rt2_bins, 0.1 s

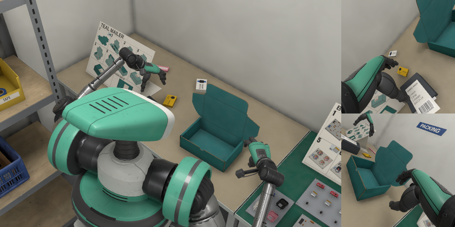R 433 -298 165, 44 27 -86, 74 43 52, 59, tips 15 10 124, 24 84 125, 7 84 125, -10 40 66, -22 39 60. L 599 216 204, 1 -1 -100, -83 56 -1, 96, tips 15 9 124, 21 -101 126, 4 -104 126, -12 -104 122, -28 -102 103. Base. Camera -517 -415 1269, 64 31 -70, 44 -90 0

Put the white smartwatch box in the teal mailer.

0 128 128 128 128 128 128 96 128 128 128 128 128 128 128 128 128 128 128 128 128 128 128 130 132 129 128 128 131 0 128 128 128 128 128 128 128 128 128 128 128 128 128 128 128 128 128 128
